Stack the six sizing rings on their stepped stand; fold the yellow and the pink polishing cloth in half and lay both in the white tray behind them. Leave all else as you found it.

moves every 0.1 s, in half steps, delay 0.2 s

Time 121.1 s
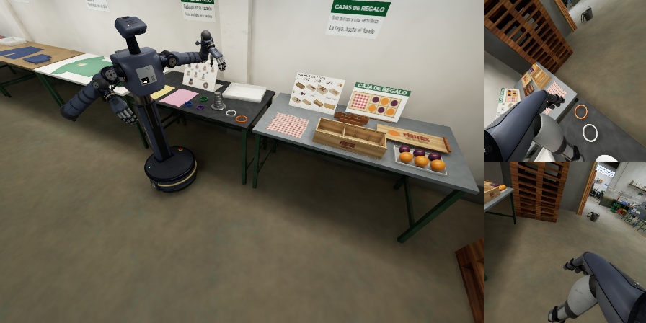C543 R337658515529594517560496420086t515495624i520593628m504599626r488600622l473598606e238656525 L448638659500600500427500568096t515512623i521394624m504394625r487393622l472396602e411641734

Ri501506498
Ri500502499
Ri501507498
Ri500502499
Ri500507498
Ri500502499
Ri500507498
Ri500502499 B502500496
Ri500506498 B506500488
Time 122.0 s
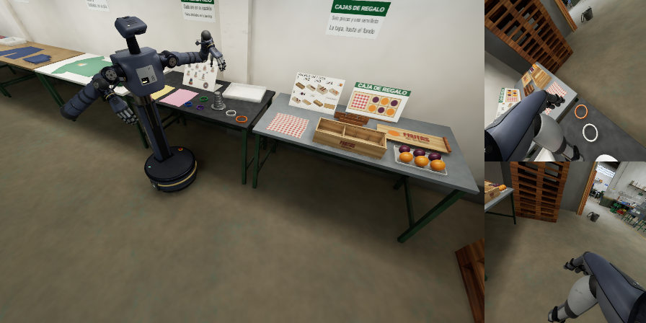C543 R337658515529594517560496420086t515495624i521593628m504599626r488600622l473598606e238656525 L448638659500600500426500568096t515512623i521394624m504394625r487393622l472396602e411641734

Ri500502499 B510500478
Ri501506498 B514500469
R500502496i500502499 L501500494 B519499460
Ri501506498 L500500496 B523499452
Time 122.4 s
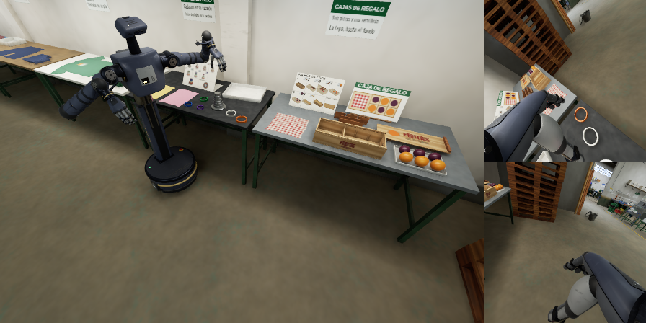C543 R333658512529594516557496418086t515495624i520592628m504599626r488600622l473598606e235656526 L451638651500600500429500571096t515512623i521394624m504394625r487393622l472396602e419641725

Ri500502499 B527499445
R499502498i500507498 L500500496 B530498439
Ri500502499 B532498431
Ri500507498 L500500496 B534498427
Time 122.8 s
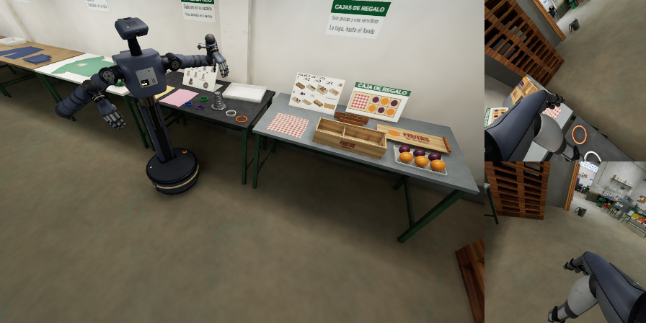C543 R322658503531594512546496411086t515495624i521593628m504599626r488600622l473598606e227656529 L456638626500600500439500579096t515512623i521394624m504394625r487393622l472396602e432641706

Ri500502499 B537497424
R497500499i500506498 B539497420
Ri500502499 B540497419
Ri501506498 B540497418
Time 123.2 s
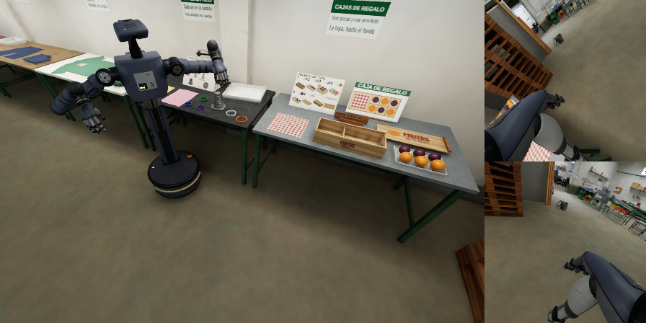C543 R301658492533594505526496404086t515495624i520593628m504599626r488600622l473598606e213656538 L458638583500600500457500590096t515512623i521394624m504394625r487393622l472396602e452641666

Ri500502499 B539497417
Ri501506498 B539497418
Ri500502499 B538497421
Ri500507498 B537497425
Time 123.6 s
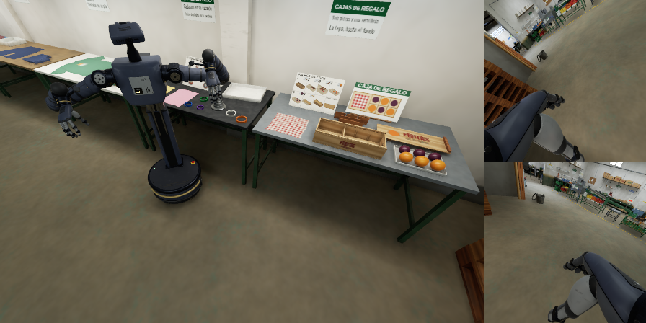C543 R275658484533594497502496400086t515495624i521593628m504599626r488600622l473598606e201656550 L450638534500600500480500598096t515512623i521394624m504394625r487393622l472396602e464641616

Ri500502499 B534497429
Ri500507498 B532498435
Ri500502499 B529498441
Ri501507498 B525498448
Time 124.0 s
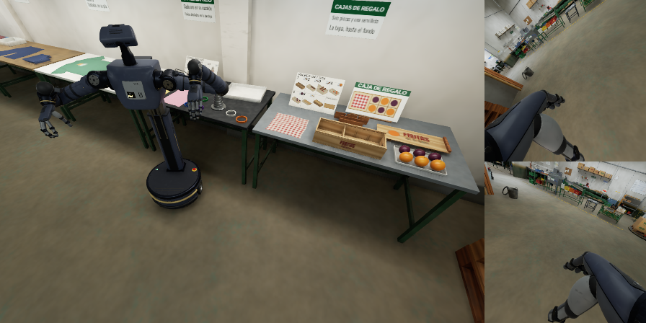C543 R249658483532594490479496402086t515495624i521593628m504599626r488600622l473598606e192656564 L431638491500600500503500600096t515512623i521394624m504394625r487393622l472396602e463641569

Ri500502499 B521498455
R501498502i500506498 L502500503 B518499465
R503498501i500502499 B514499473
Ri500506498 B509499481
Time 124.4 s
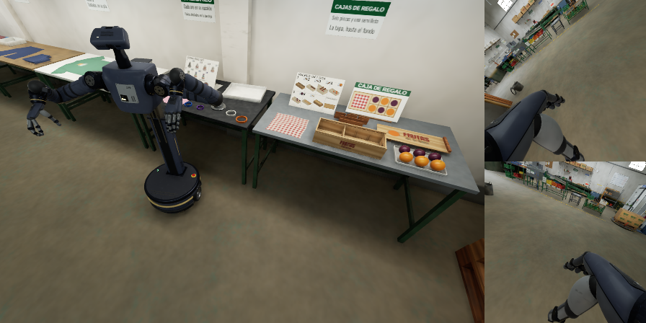C543 R231658486530594485463496407086t515495624i521593628m504599626r488600622l473598606e188656575 L412638465500600500519500598096t515512623i521394624m504394625r487393622l472396602e457641536

Ri500502499 L502498503 B505499489
R504498502i501506498 L503498505
Ri500502499 L503498505
R501500502i501507498
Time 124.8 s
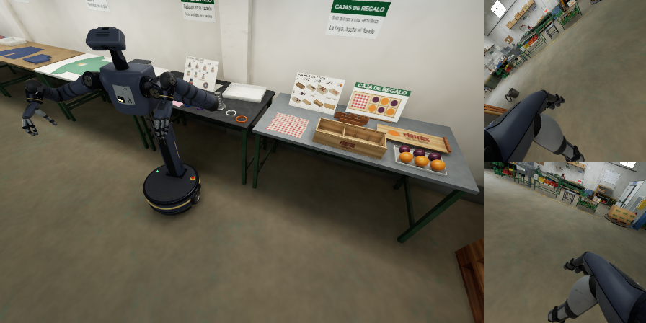C543 R225658487529594483458496409085t515495624i520592628m504599626r488600622l473598606e187656578 L404638456500600500525500597096t515512623i521394624m504394625r487393622l472396602e453641524

Ri500502499
Ri500507498
Ri500502499
Ri500506498
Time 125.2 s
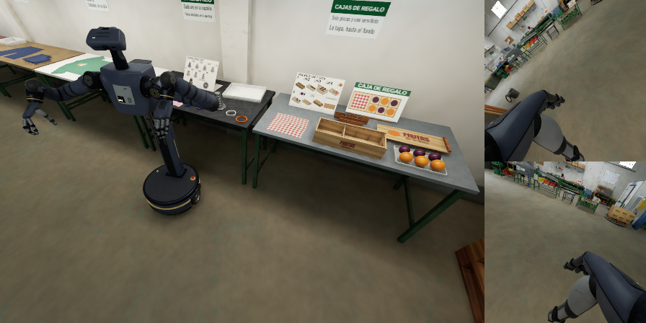C543 R225658487529594483458496409086t515495624i521592628m504599626r488600622l473598606e187656578 L404638456500600500525500597096t515512623i521394624m504394625r487393622l472396602e453641524

Ri500502499
Ri500506498
Ri500502499
Ri501507498 B500500499
Ri500502499 B500500496
Ri501507498 B500500489
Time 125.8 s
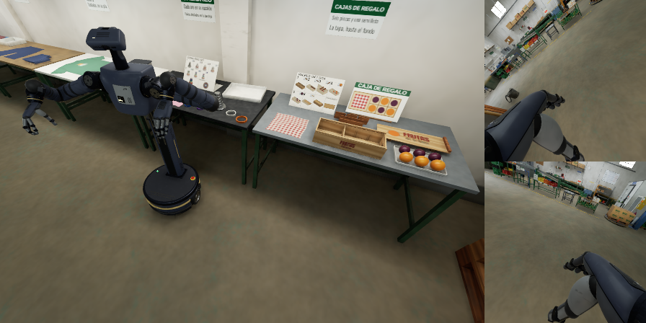C543 R225658487529594483458496409086t515495624i520593628m504599626r488600622l473598606e187656579 L404638456500600500525500597096t515512623i521394624m504394625r487393622l472396602e453641524

Ri500502499 B500500481
Ri500506498 B500500473
R498500501i500502499 L497500499 B500500466
Ri500506498 B500500459
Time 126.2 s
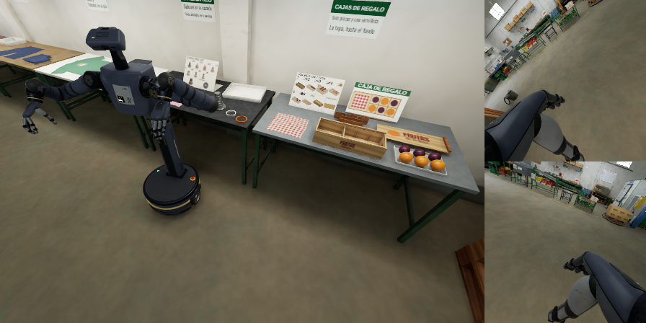C543 R222658490528594482455496411086t515495624i521593628m504599626r488600622l473598606e187656583 L401638454500600500528500596096t515512623i521394624m504394625r487393622l472396602e451641520

R498500501i500502499 B500500452
Ri500506498 B500500446
R499500503i500502499 L497498499 B500500440
Ri501507498 B499500435
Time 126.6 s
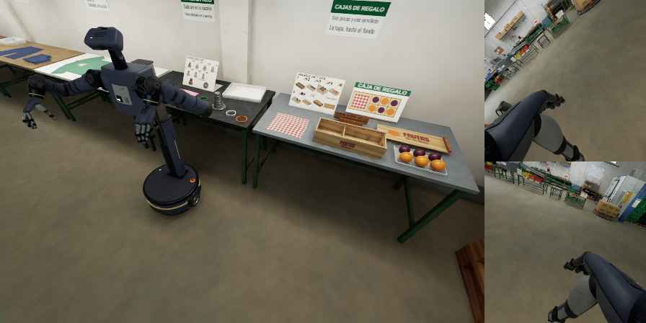C543 R213658503526594479445496417086t515495624i520593628m504599626r488600622l473598606e189656599 L385638445500600500539500592096t515512623i521394624m504394625r487393622l472396602e443641506

Ri500502499 B499500430
Ri501507498 B500500426
R498500501i500502499 B500500422
Ri500507498 B499500420
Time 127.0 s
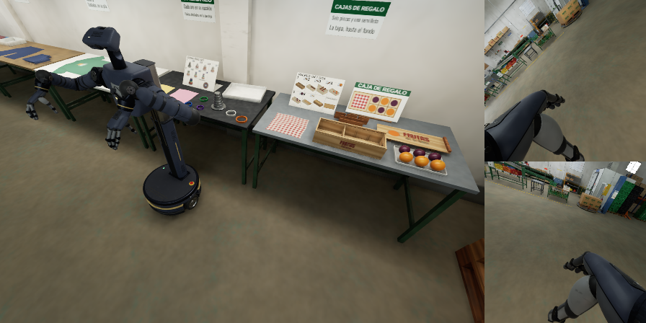C543 R201658525521594474430496428086t515495624i521593628m504599626r488600622l473598606e196656624 L359638436500600500556500583096t515512623i521394624m504394625r487393622l472396602e428641484

Ri500502499 L498500501 B499500417
Ri500506498 B500500415
Ri500502499 B500500414
Ri501506498 B499500414
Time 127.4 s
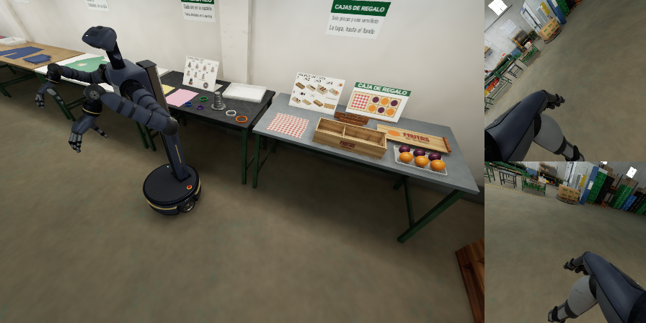C543 R191658556515594470415496447086t515495624i521593628m504599626r488600622l473598606e210656653 L325638432500600500574500568096t515512623i521394624m504394625r487393622l472396602e403641462

Ri500502499 B499500415
Ri500506498 B499500416
Ri500502499 B500500417
Ri500507498 B500500419
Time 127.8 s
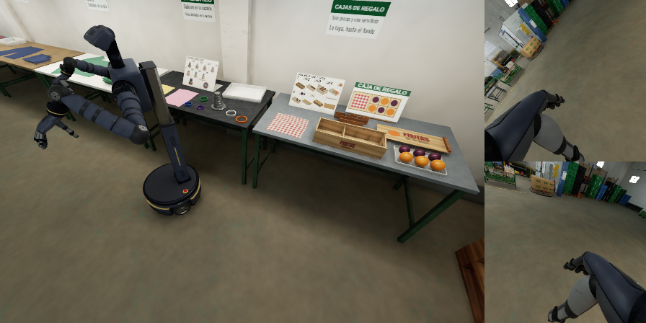C543 R190658590507594467405496470086t515495624i521593628m504599626r488600622l473598606e233656679 L288638436500600500588500547096t515512623i521394624m504394625r487393622l472396602e371640446

R500500500i500502499 B499499423
Ri501507498 B499499428
Ri500502499 B499499432
Ri501506498 B500499437
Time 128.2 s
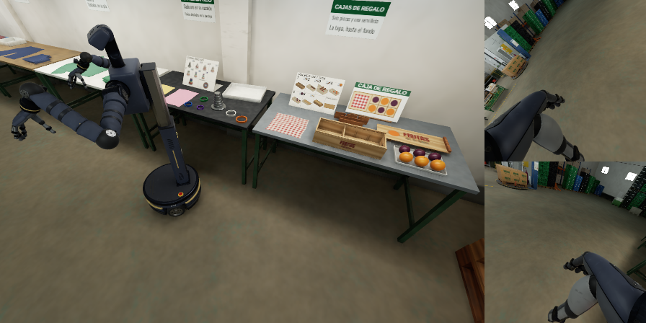C543 R198658624498594466400496496086t515495624i520593628m504599626r488600622l473598606e266656701 L252638451500600500598500522096t515512623i521394624m504394625r487393622l472396602e332640438

Ri500502499 L502500499 B500499442
R499500498i500506498 B500499448
Ri500502499 B499499455
Ri500506498 L502500499 B499499462
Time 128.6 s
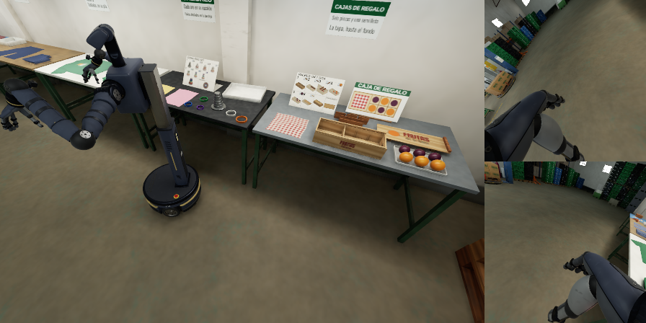C543 R208658644492594467401496512086t515495624i521593628m504599626r488600622l473598606e284656708 L233638464500600500600500506096t515512623i521394624m504394625r487393622l472396602e312641438

Ri500502499 B499499469
Ri501507498 B500499476
R499500498i500502499 L501500497 B500499483
R498500497i500507498 B500499491
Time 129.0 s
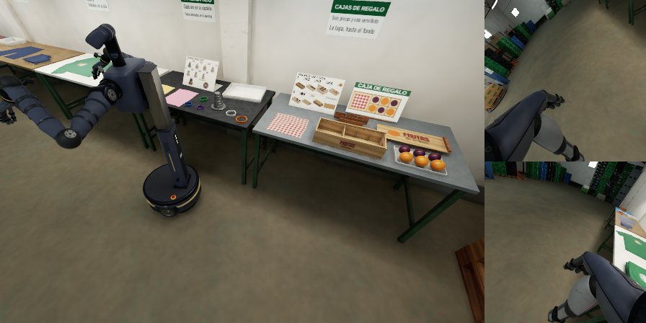C543 R217658657488594468403496524086t515495624i520593628m504599626r488600622l473598606e300656712 L220638476500600500600500494096t515512623i521394624m504394625r487393622l472396602e296641440

R498500497i500502499 L501500497
Ri500507498
Ri500502499
Ri501506498
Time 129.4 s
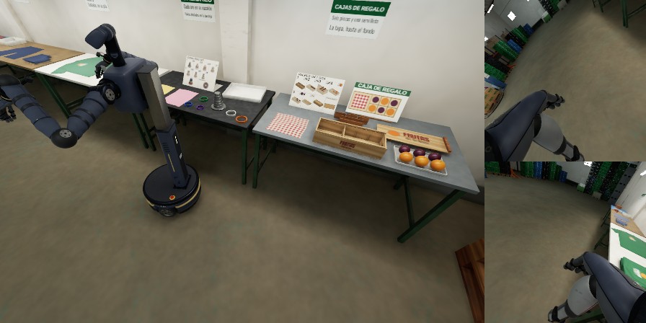C543 R219658661488594469404496527086t515495624i520593628m504599626r488600622l473598606e304656712 L217638479500600500600500490096t515512623i521394624m504394625r487393622l472396602e292641442

Ri500502499
Ri501506498
Ri500502499
Ri500506498
Ri500502499
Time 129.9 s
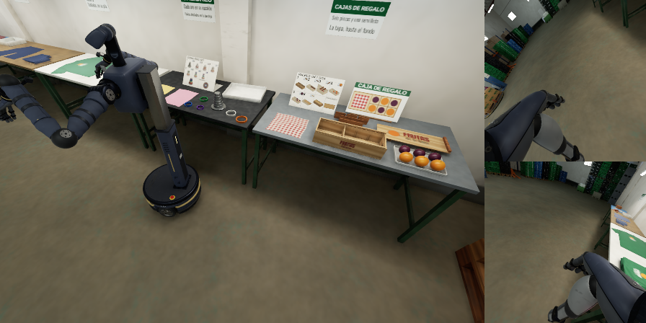C543 R219658660488594469404496527085t515495624i521592628m504599626r488600622l473598606e303656712 L217638479500600500600500491096t515512623i521394624m504394625r487393622l472396602e292641441

Ri500507498
Ri500502499 B500500500
Ri500507498 B498500498
Ri500502499 B495500493
Ri501506498 B492500487
Ri500502499 B489500479
Ri501506498 B485500474
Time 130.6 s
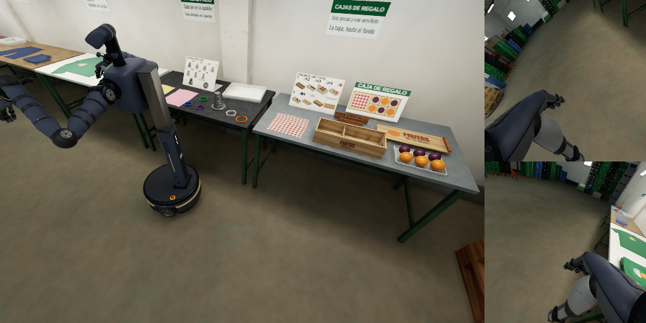C543 R220658661488594469404496527086t515495624i520593628m504599626r488600622l473598606e305656712 L217638479500600500600500490096t515512623i521394624m504394625r487393622l472396602e292641441

Ri500502499 B482501468
R503500501i500506498 L501500502 B478501462
Ri500502499 B475501456
R503498501i500507498 B472502451
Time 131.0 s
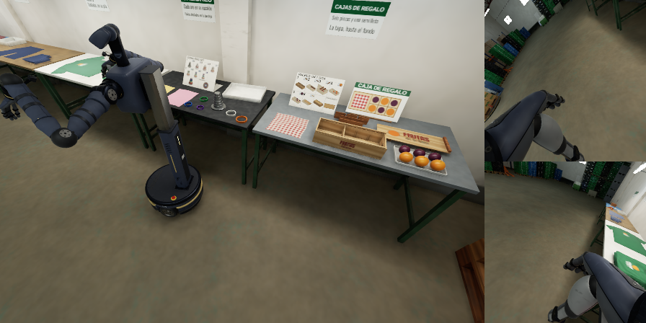C543 R231658666486594470406496533086t515495624i521593628m504599626r488600622l473598606e318656712 L218638484500600500599500485096t515512623i521394624m504394625r487393622l472396602e291641443

R503498501i500502499 L503498501 B469502445
Ri500507498 B466503442
R503500501i500502499 B464503439
Ri501507498 B461504435
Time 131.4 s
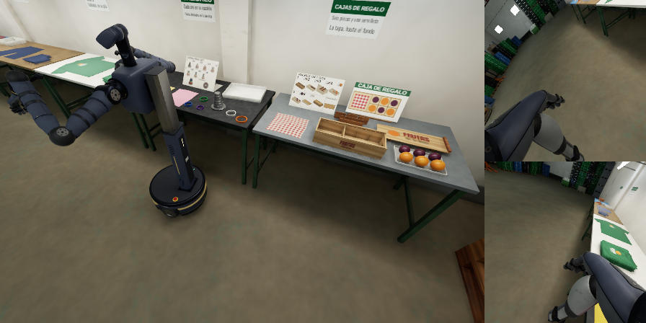C543 R254658675482594472410496544086t515495624i520593628m504599626r488600622l473598606e346655710 L219638496500600500596500473096t515512623i521394624m504394625r487393622l472396602e286641446

Ri500502499 L500500500 B458504433
Ri501506498 B455504431
Ri500502499 B453505429
Ri500506498 B452505426
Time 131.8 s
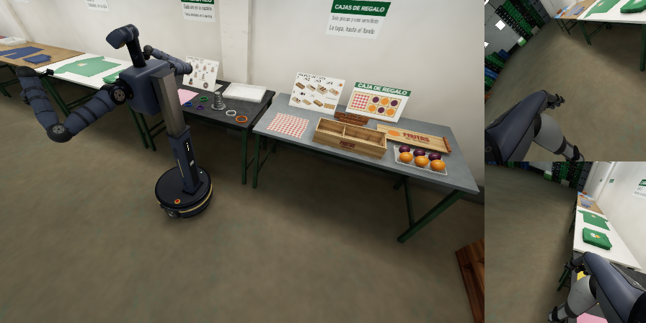C543 R288658683477594475419496559086t515495624i521593628m504599626r488600622l473598606e386656702 L222638514500600500590500456096t515512623i521394624m504394625r487393622l472396602e280641452

Ri500502499 B450505425
Ri500506498 B448505425
Ri500502499 B446505422
R502498496i500507498 B445506421
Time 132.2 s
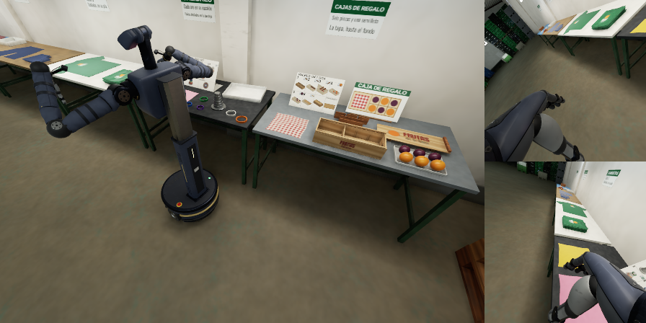C543 R333658685472594481434496575086t515495624i521593628m504599626r488600622l473598606e432656681 L231638534500600500578500438096t515512623i521394624m504394625r487393622l472396602e274641461

Ri500502499 B444506419
Ri501507498 B443506419
Ri500502499 B442506419
Ri501506498 B442506417
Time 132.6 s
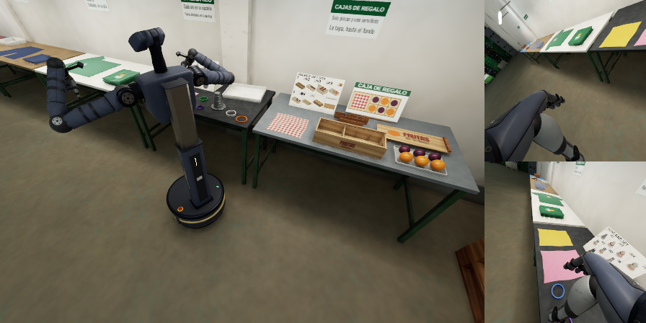C543 R382658674469594488455496589086t515495624i520593628m504599626r488600622l473598606e477656647 L247638553500600500561500420096t515512623i521394624m504394625r487393622l472396602e270641472

Ri500502499 B441506415
Ri500506498 B441506415
Ri500502499 B441506415
Ri500506498 B442506416
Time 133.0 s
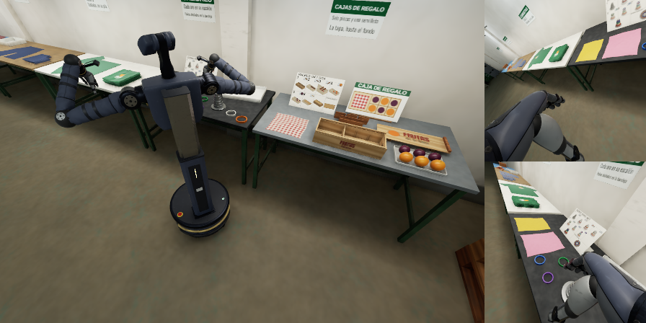C543 R429658650467594496479496598086t515495624i521593628m504599626r488600622l473598606e514656600 L267638568500600500538500408096t515512623i521394624m504394625r487393622l472396602e269641484

Ri500502499 L497500499 B442506417
Ri501507498 B442505419
Ri500502499 B443505421
Ri501507498 B444505421
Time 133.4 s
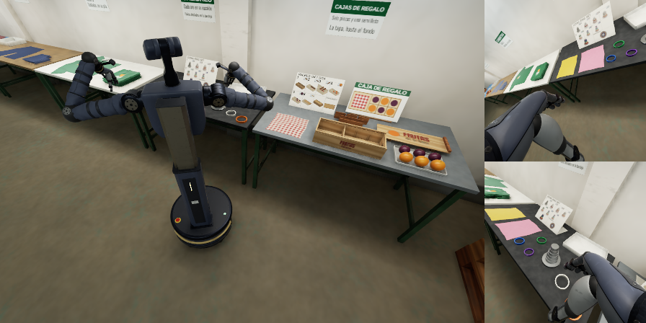C543 R470658614467594505506496600086t515495624i520593628m504599626r488600622l473598606e538656543 L292638578500600500512500401096t515512623i521394624m504394625r487393622l472396602e271641496

Ri500502499 B445505422
Ri500506498 B447504425
Ri500502499 B448504428
Ri500506498 B450504430
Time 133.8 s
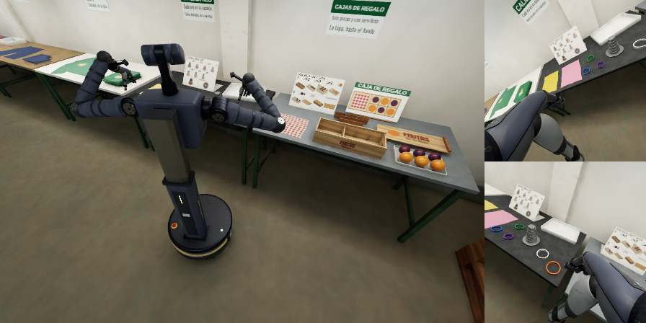C543 R501658565470594515534496594086t515495624i521593628m504599626r488600622l473598606e546656471 L320638580500600500484500401096t515512623i521394624m504394625r487393622l472396602e278640509

Ri500502499 B451503432
R498500501i500507498 B453503436
Ri500502499 B456503438
Ri501507498 B458503441
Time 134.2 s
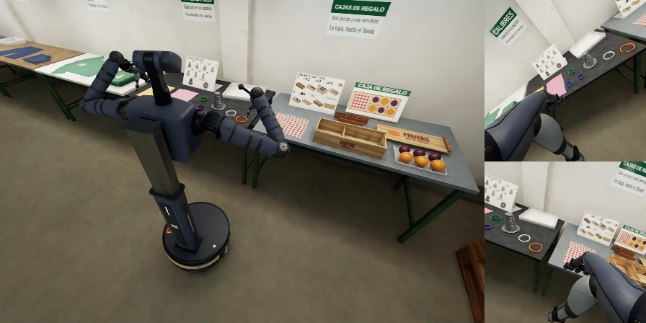C543 R514658527473594520551496586086t515495624i521593628m504599626r488600622l473598606e541656432 L339638577500600500465500406096t515512623i521394624m504394625r487393622l472396602e283640515

Ri500502499 B460502446
Ri501506498 L498500501 B463502450
Ri500502499 B466502452
R499500503i500506498 L498502501 B468501456
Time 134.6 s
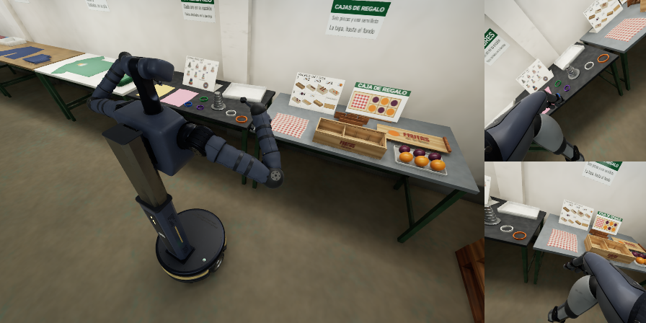C543 R519658488477594525567496574086t515495624i521593628m504599626r488600622l473598606e527656389 L357638571500600500447500415096t515512623i521394624m504394625r487393622l472396602e290641520

Ri500502499 B470501462
Ri500506498 B474501466
Ri500502499 L498500501 B477500469
Ri500507498 B480500474
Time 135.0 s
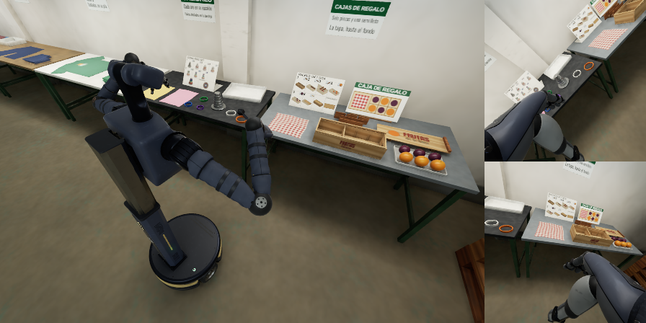C543 R517658458481594528577496564086t515495624i521593628m504599626r488600622l473598606e511656359 L369638563500600500436500424096t515512623i521394624m504394625r487393622l472396602e295641523

Ri500502499 B483500477
R499500503i501507498 B487500480
Ri500502499 B490500484
Ri501507498 L499500503 B493500488
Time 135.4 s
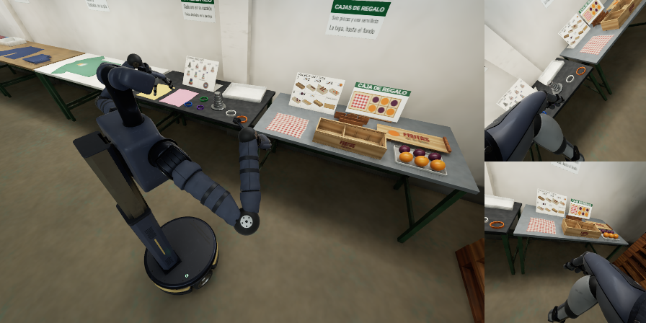C543 R513658439484594530583496556086t515495624i520592628m504599626r488600622l473598606e498656340 L375638558500600500429500430096t515512623i521394624m504394625r487393622l472396602e299641525

Ri500502499 B496500493
R501500502i500506498
Ri500502499
Ri500506498
